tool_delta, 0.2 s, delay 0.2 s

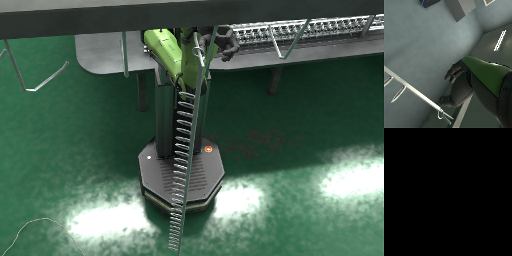R 112 928 850, -22 -34 -91, 97 0 -24, 44, tips 15 17 124, 23 76 125, 6 77 125, -10 40 66. Camera 2783, 5 83 55, 100 -6 0

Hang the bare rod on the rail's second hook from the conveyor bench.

done
